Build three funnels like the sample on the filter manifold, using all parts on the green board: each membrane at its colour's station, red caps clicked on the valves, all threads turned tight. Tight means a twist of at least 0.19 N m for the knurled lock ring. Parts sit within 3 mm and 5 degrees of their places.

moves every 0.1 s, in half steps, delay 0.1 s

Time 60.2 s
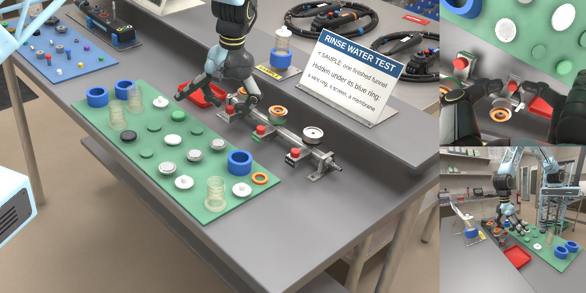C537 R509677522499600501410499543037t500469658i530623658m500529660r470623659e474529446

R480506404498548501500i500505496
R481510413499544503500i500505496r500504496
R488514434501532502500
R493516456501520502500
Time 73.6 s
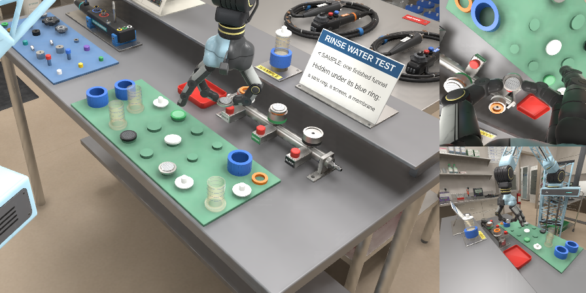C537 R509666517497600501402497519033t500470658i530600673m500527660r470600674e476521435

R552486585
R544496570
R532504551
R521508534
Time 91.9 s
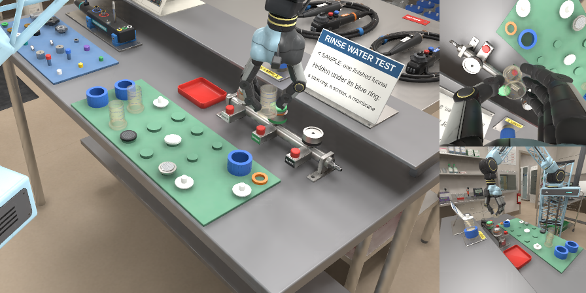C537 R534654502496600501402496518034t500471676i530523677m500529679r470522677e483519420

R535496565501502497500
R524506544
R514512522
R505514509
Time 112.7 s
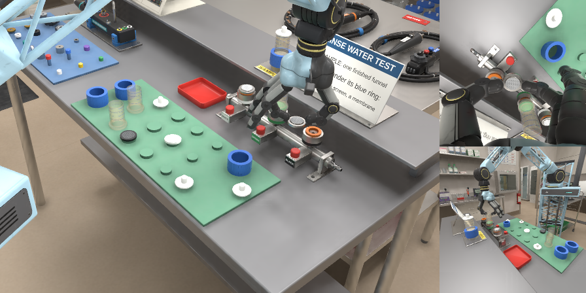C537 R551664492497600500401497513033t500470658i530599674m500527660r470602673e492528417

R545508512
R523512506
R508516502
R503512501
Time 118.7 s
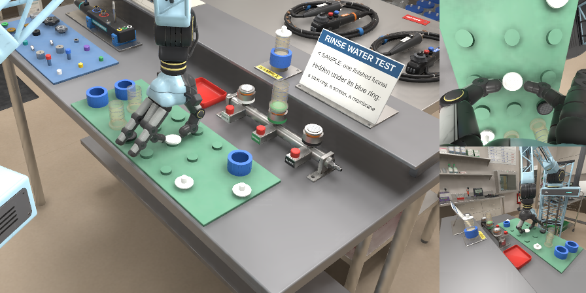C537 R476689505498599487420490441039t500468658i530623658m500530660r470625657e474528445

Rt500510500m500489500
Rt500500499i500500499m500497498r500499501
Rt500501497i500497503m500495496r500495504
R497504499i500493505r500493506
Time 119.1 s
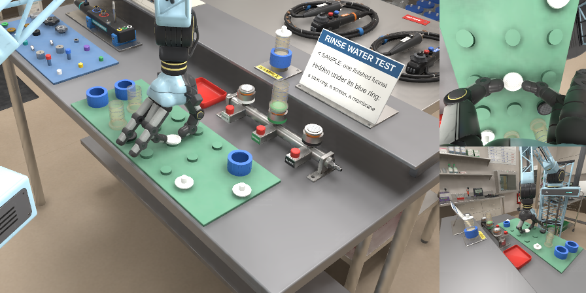C537 R476689505498599487420490441033t500471659i530622660m500527661r470624657e475528445

Rt500504498i500493505m500494498r500493506
Rt500504499i500494505r500492506
R500498500i500492505r500492506
R500492500502500499500i500492505r500493505
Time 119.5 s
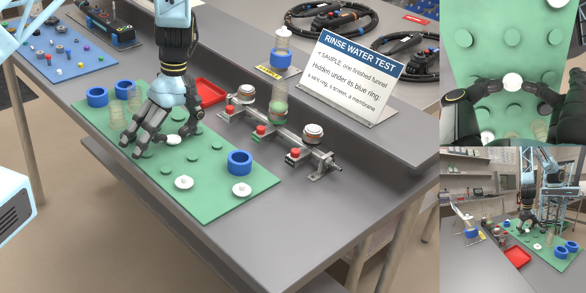C537 R476690505498599487420490441033t500470658i530614665m500526660r470615665e475528445

R500480500i500494504r500492505
R502464499504504500500i500493504
R506450503504508500500
R521442514504516500500r500495503
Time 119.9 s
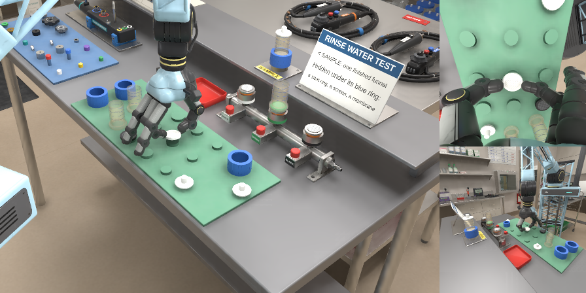C537 R476685505498599489419492442033t500471658i530605671m500527660r470607670e474525443

R536438526503522501500i500496502r500495503
R557440540503532501500
R573444552504540500500
R588456562504548498500
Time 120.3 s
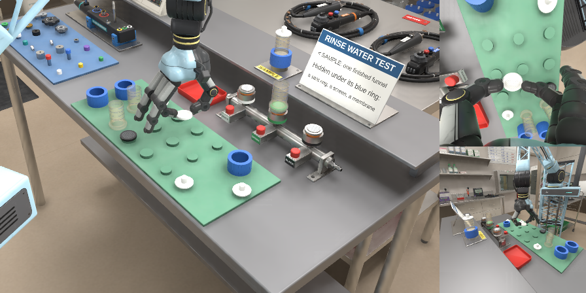C537 R485673511497600492410493457033t500471658i530601674m500527660r470602673e473520438

R593466568504552498500
R596474569504554498500
R598474568504552498500
R591476565503544496500
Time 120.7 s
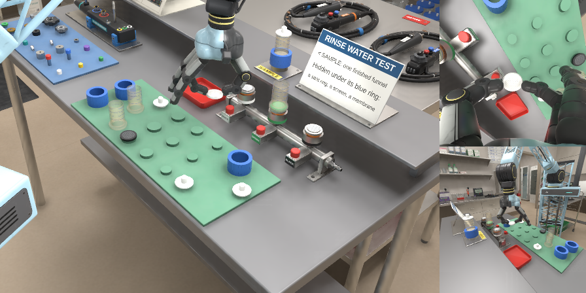C537 R503666524495600495400495492033t500471658i530600674m500527660r470602673e476525440

R584482560503536496500
R564494548504528495500
R547502534504520495500
R528510519503512494500
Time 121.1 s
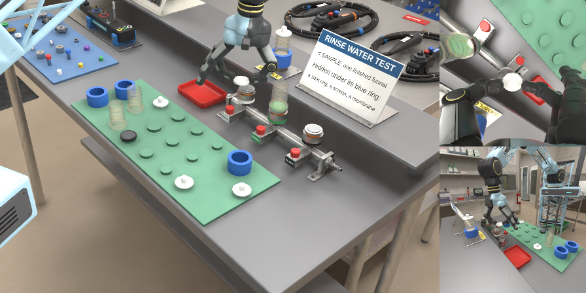C537 R519663535496600498401496516033t500471658i530600674m500527660r470602673e479534446

R512516510
R502516504504500495500
R500512500
R501504497503500496500
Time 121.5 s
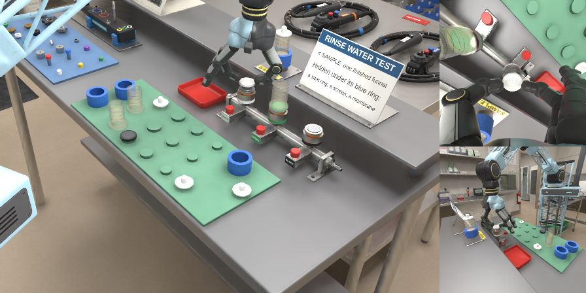C537 R522666537498600500402498519033t500471658i530600674m500527660r470602673e479537448

hold
hold
hold
hold
R499506498501500502500
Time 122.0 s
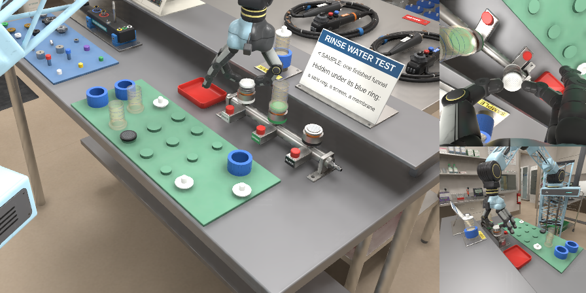C537 R522666537500600501402499520033t500471658i530600674m500527660r470602673e479536447

R499512498504500503500
R499516498504500503500
R500514500
R500510500
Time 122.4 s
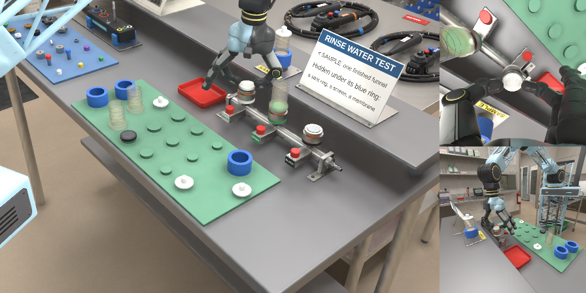C537 R522668537498600502402498520033t500471658i530600674m500527660r470602673e480537447

R500506500
hold
hold
hold
Rt500502499m500497499
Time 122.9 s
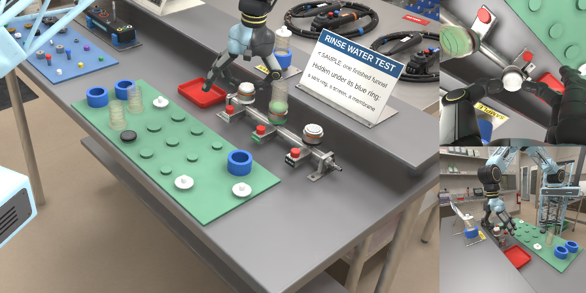C537 R522669537498600503402498519033t500470658i530600674m500527661r470602673e480538447

R500500500t500499500m500499500
Rm500501500
Rt500499500
Rt500498500m500502500
Rm500502500
Rt500497500i500504498m500504500r500504498
Ri500514491r500513492
R499492498i500516490r500515490
R495484496i500516489r500516488
R485474492i500512491
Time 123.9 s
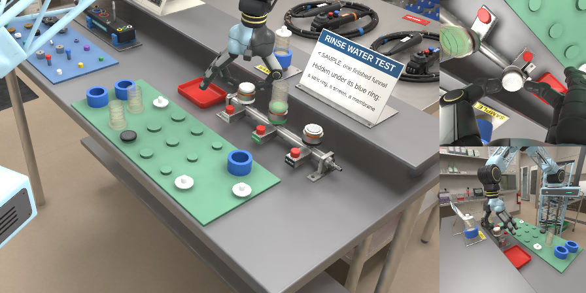C537 R522669537498600503402498519040t500467658i530611668m500531661r470612667e480537447

R468472487500498500500i500509493r500508493
R448476480
R432488470498496501500
R415498464497496499500
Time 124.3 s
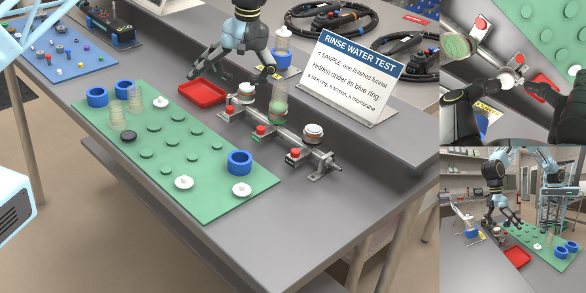C537 R516664534498600503402498519041t500467658i530624658m500531661r470623658e477531444

R401506460498494501500r500501499
R391514454500494500500
R390520452500494500500
R389524453498492501500i500500499
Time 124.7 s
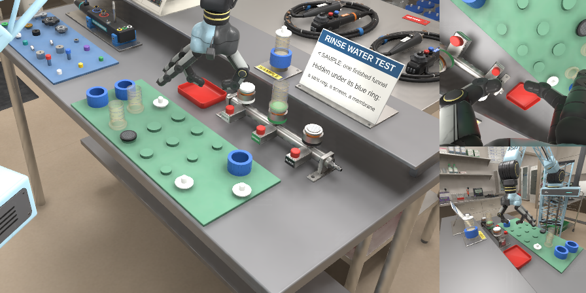C537 R497665527499600502401498515041t500467658i530624657m500531661r470624657e470520442

R389526453498492501500
R390526452498494501500i500501499
R392528451498494501500
R395528456498494501500
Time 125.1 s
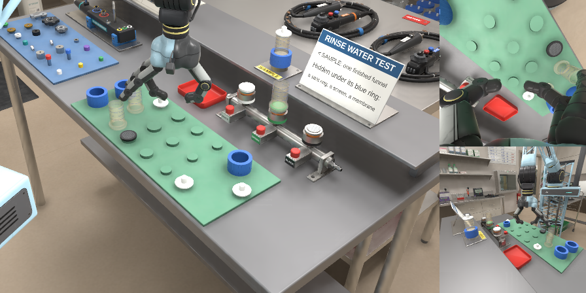C537 R475670517499600502401499511041t500467658i530624657m500531661r470625657e461513442

R401532460498494501500
R418530465498496501500
R435532471498496501500
R456530481
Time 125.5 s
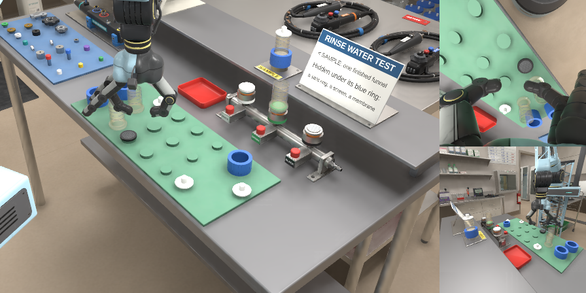C537 R455676509499600501400499507041t500467658i530625657m500531661r470625657e452510446

R471528488
R487522493
R496516497
R500510500
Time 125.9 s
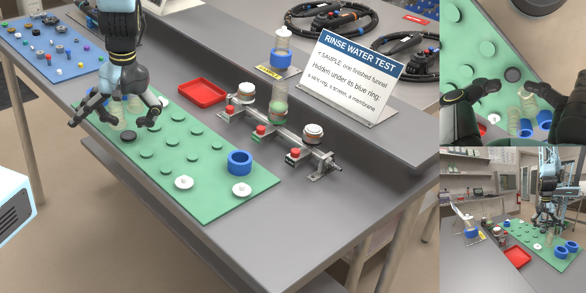C537 R448682507499600501400499506041t500467658i530625657m500531661r470625657e449511450

hold
hold
hold
R500510500
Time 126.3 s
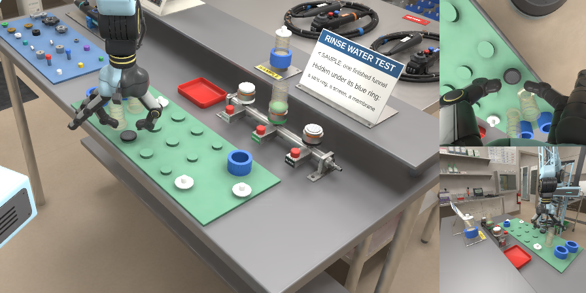C537 R448683507499600501400499506041t500467658i530625657m500531661r470625657e449512451

R500520500
R500526500
R502524499
R500518500
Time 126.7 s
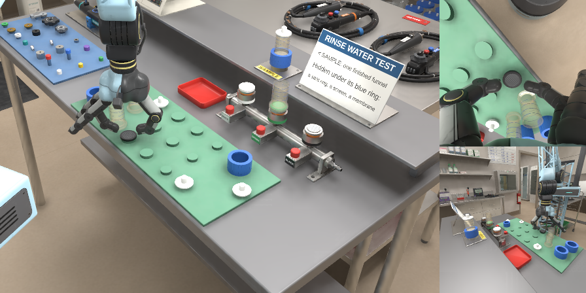C537 R448687507499600500400499506041t500467658i530625657m500531661r470625657e450514453

R500512500t500502500m500498500
R500506500t500506500m500494500
R499504498t500509500m500491500
R500502500t500511500m500489500
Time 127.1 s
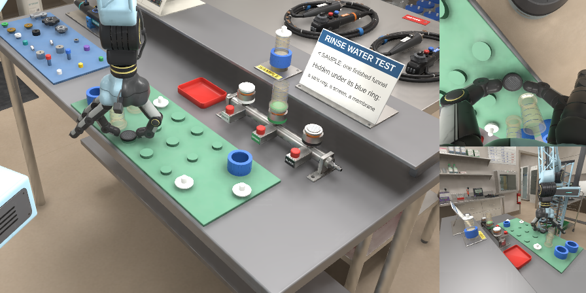C537 R448689507499600501400499506035t500469658i530625657m500528661r470625657e450516455

Rt500500499i500498501m500497498r500499501
Rt500501498i500494505m500495497r500495505
Ri500493506r500493506
Rt500503499i500492506m500494498r500493506
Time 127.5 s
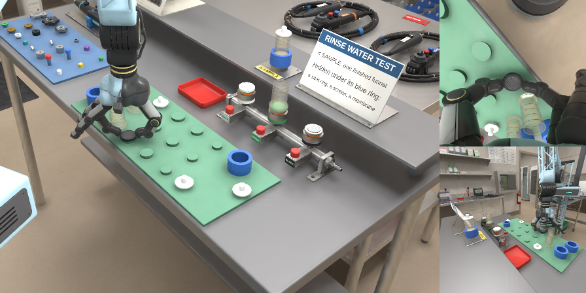C537 R448689507499600501400499506033t500471658i530622659m500527660r470623659e450516455

R500496500t500504499i500492506r500492506
R500486500i500492506r500492506
R506464499i500492505m500495498r500492506
R516436496i500492505r500492505
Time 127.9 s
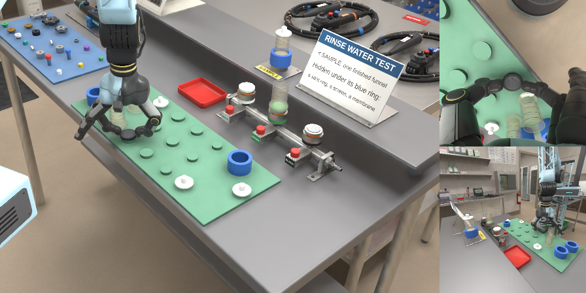C537 R448688507499600501400499506032t500471658i530612667m500526660r470613666e449516454

R536418495i500492505r500493504
R560412493i500493504r500495503
R584426492498502501500i500494504r500494503
R604444490
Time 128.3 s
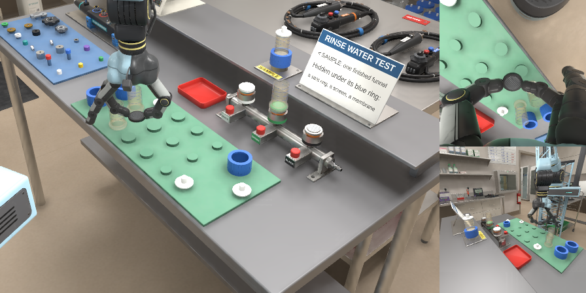C537 R457672506499600501400499506032t500471658i530603672m500526660r470605671e451507443

R614464489
R621474490500502500500
R620478488
R620482488500504500500
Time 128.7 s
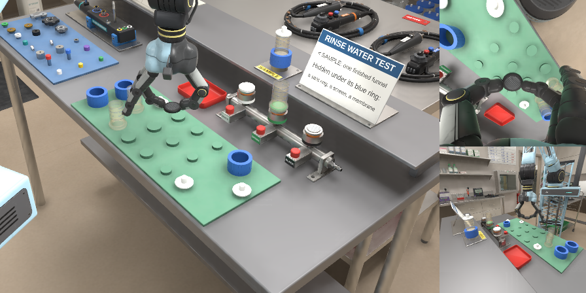C537 R480664503499600500400499507032t500471658i530600674m500526660r470601673e461506432

R620484486
R620488488
R619490489501502497500
R619494489501504497500
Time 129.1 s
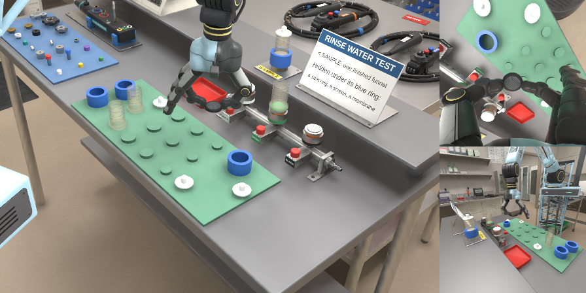C537 R504661500498600500400498508032t500471658i530600674m500526660r470601673e471510425

R619494489i500500499r500499501
R619496489500504500500
R618500487
R618504487
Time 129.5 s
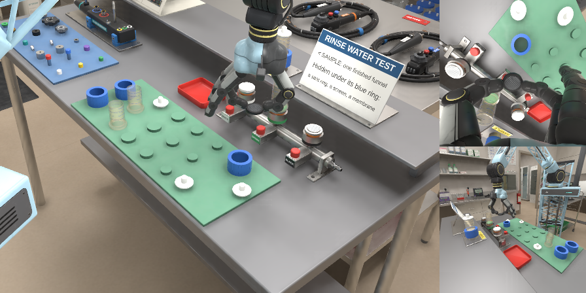C537 R527660497498600500401498511032t500471658i530600674m500526660r470601674e480517421

R616506488501502497500
R612506488
R596510489
R575512492
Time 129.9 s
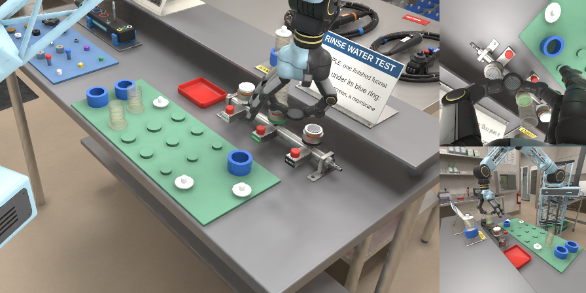C537 R550661494498600501401498512032t500471658i530600673m500526660r470600674e490527419

R550516496
R524516498
R509516500
R502514499
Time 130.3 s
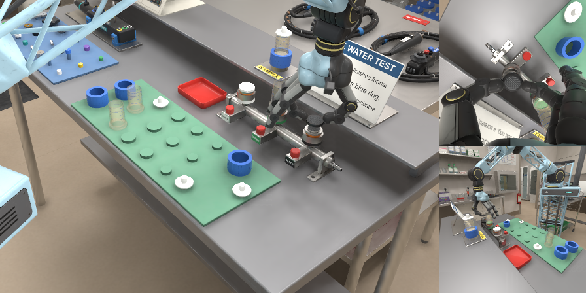C537 R559664493499600501401499512032t500471658i530600673m500526660r470600674e495534418

R500510500
R500504500500502500500
hold
hold
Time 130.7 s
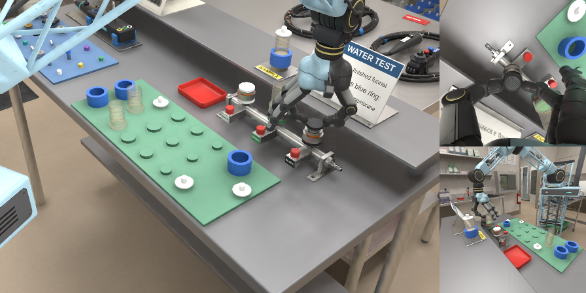C537 R559666493499600501401499513032t500471658i530600673m500526660r470600674e496535419

hold
R498506501499500498500
R498512501
R498514501
R500512500
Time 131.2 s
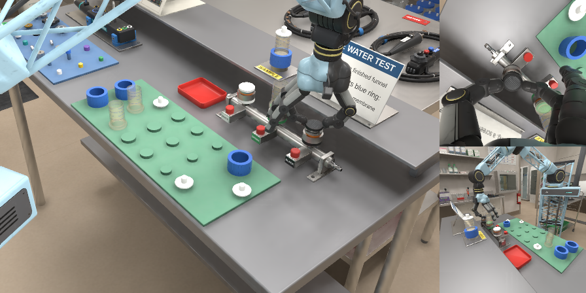C537 R559667493500600500401500513032t500471658i530600673m500526660r470600674e496535420

R500508500
hold
R500502500
hold
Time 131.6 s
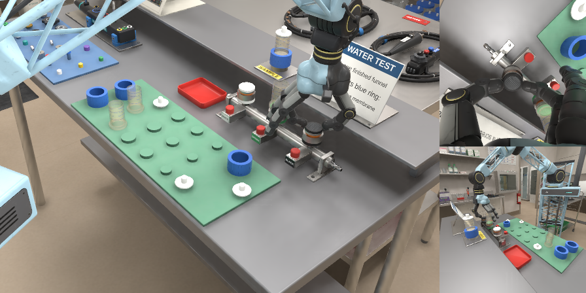C537 R559669493500600500401500513032t500471658i530600673m500526660r470600674e496536420

hold
R499500498t500502499m500498500
Rt500500501m500499500
Rt500499500m500501500
hold
Rt500498500m500502500
Rt500498500m500502500
Rt500496500m500504500
R500498500t500497500i500508496r500508495
R500492500t500498500i500514492r500516490
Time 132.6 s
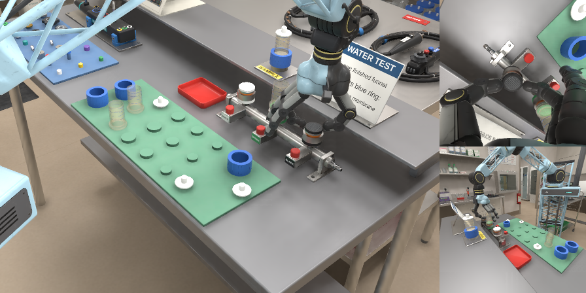C537 R559669493500600500401500513038t500468658i530600673m500530660r470600674e496536420

R500484500i500516490r500516490
R500474500i500515490r500515489
R500464500i500511491r500510492
R500464500i500508494r500507494
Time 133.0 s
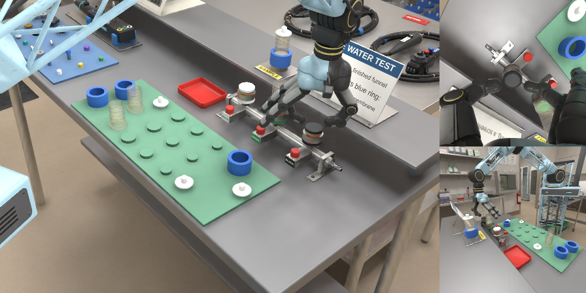C537 R559665493500600500401500513041t500466658i530619662m500531660r470618662e495535419

R500472500r500505496
R500486500
Ri500501499
hold
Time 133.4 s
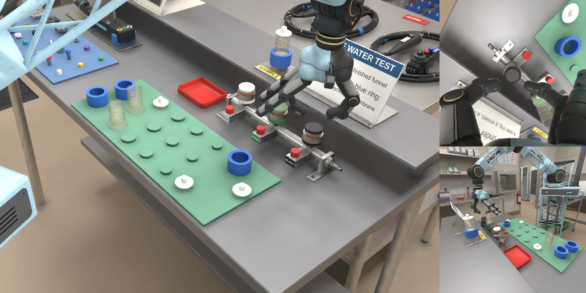C537 R559661493500600500401500513042t500466658i530624657m500531660r470625657e494532418

hold
Rt500499502i500499501m500502502r500499501
Rt500489511i500492507m500513511r500491507
Rt500466520i500480515m500534519r500480515
Rt500452517i500471518m500550516r500477516
Rt500456509i500473515m500545507r500475514
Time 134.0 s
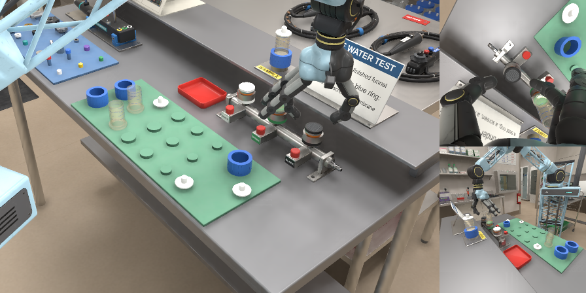C537 R559661493500600500401500513082t500448674i530613666m500553676r470613667e494532418

Rt500469500r500482509
Rt500484497m500511498
Rm500503499
hold
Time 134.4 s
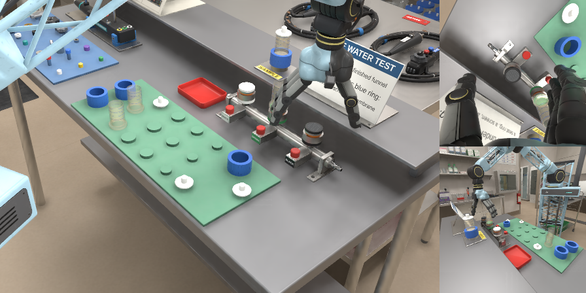C537 R559661493500600500401500513152t500409677i530591678m500590678r470592678e494532418

R496498502t500501499i500496500m500497500r500496500
R488498502t500505499i500493500m500493500r500492500
R473500505t500509500i500490500m500491500r500490500
R455500508t500510500i500490500m500490500r500490500
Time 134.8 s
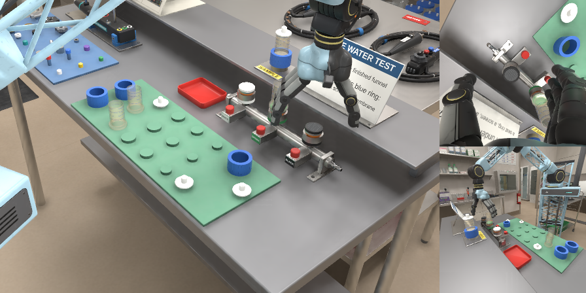C537 R558660494500600500401500513150t500412676i530585678m500585679r470585678e493532418

R433500515499500503500t500510500i500490500m500490500r500490500
R413500519t500508500i500490500m500489500r500490500
R399500522499502503500t500507499i500489499m500490499r500489499
R388500524500502500500t500506500i500489500m500489500r500489500
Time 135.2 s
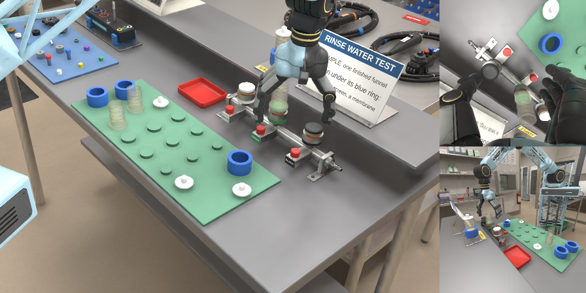C537 R544661497499600500401499513126t500423677i530573678m500572679r470573678e489526420

R383498524500502500500t500506499i500489500m500489500r500489500
R382500525501502502500t500507499i500489500m500489500r500489500
R382500525t500508500i500488500m500489500r500489500
R382502525499502503500t500509500i500488500m500489500r500489500
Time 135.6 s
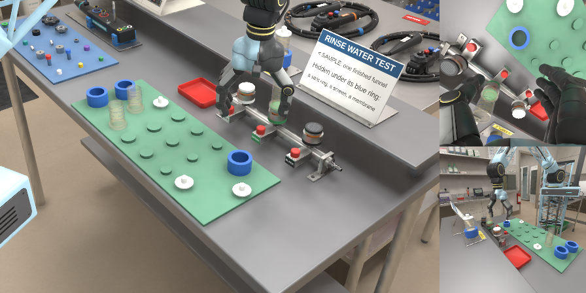C537 R521661502499600501401499515106t500430676i530559678m500559678r470559678e480518424

R382500525t500510500i500488500m500488500r500488500
R383502526499502503500t500510500i500488500m500488500r500488500
R384502525t500510500i500488500m500488500r500488500
R384504525501502502500t500510500i500488500m500488500r500488500
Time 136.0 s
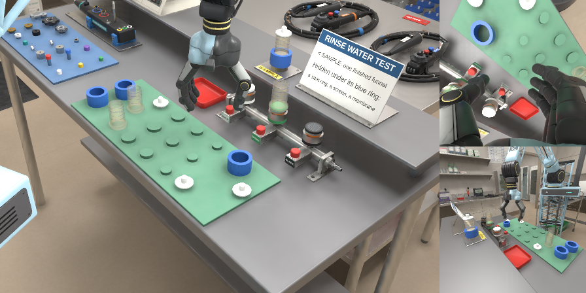C537 R497661508498600500401498516082t500440676i530545678m500546678r470546678e470512430

R382502525501502502500t500510500i500495500m500495500r500495500
R382504525t500510500i500495500m500495500r500495500
R383504524499502503500t500511500i500497500m500496500r500496500
R383506524t500512500
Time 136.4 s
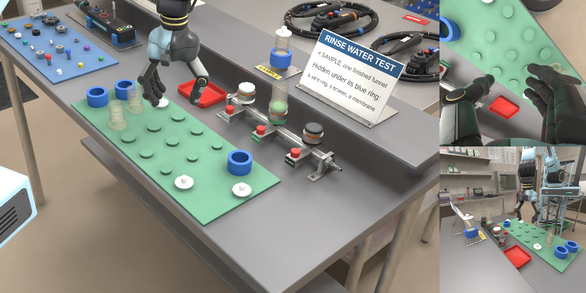C537 R474662513498600501402498517063t500451676i530537678m500537678r470537678e460508436

R384506525500502500500t500501500i500499500m500499500r500499500
R388508524500502500500t500503499i500497499m500497499r500497499
R400508521t500502500i500499500m500499500r500499500
R418510516t500505500r500500499
